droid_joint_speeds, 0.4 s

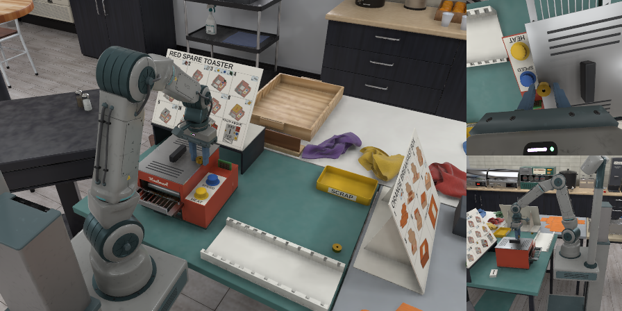R joints 25 11 25 119 -6 52 -168, 461 -19 186, 0 0 -100, 14 99 0, 36. Torso joints 440. Base. Camera -420 -522 913, 75 33 -58, 40 -92 0

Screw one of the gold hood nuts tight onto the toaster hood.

[-0.21, -0.01, -0.23, 0.00, 0.06, 0.00, 1.66, 1.00, 0.000, 0.000, 0.000, 0.000]
